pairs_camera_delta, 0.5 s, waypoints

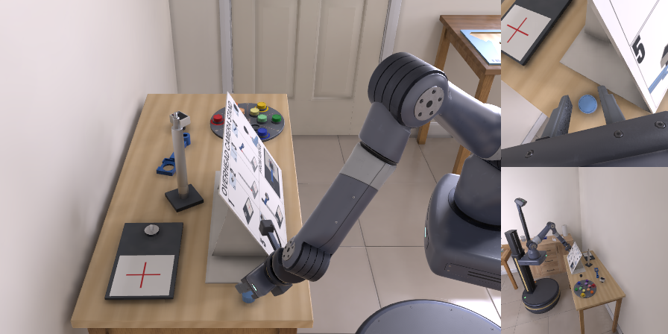R -2 245 1085, -46 37 81, 69 -43 58, 40. Base. Camera 898, 0 -80 -60

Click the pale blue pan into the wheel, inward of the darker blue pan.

position x=-2 y=+23 z=+17 grip=+12 | base forward=+0 left=+0 turn_left=+0.0
